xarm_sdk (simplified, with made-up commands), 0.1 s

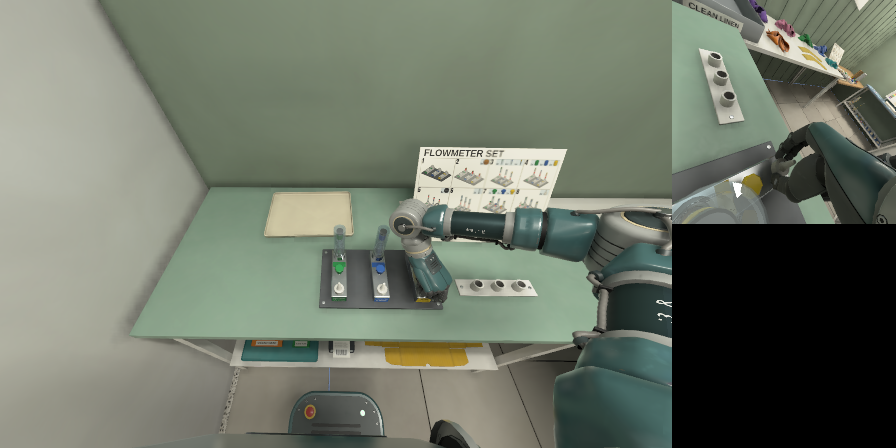R 386 -236 911, -1 -1 -100, -78 -62 1, 19, tips 16 30 124, 24 63 125, 6 65 126, -10 41 57, -21 41 52. Base. Camera 132 -4 1477, 64 1 -77, 2 -100 0
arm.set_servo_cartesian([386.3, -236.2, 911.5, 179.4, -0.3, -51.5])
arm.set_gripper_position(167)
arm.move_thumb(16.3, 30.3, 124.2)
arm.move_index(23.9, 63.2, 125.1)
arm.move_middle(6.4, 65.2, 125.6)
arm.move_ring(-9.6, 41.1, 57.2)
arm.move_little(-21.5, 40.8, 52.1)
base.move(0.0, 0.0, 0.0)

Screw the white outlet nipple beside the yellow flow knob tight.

arm.set_servo_cartesian([385.5, -234.3, 911.8, 180.0, 0.0, -80.0])
arm.set_gripper_position(34)
arm.move_thumb(14.8, 43.5, 120.1)
arm.move_index(22.8, 56.1, 123.1)
arm.move_middle(5.5, 56.2, 123.1)
arm.move_ring(-10.4, 41.8, 56.5)
arm.move_little(-21.1, 40.6, 52.1)
base.move(-0.1, 0.1, 0.0)
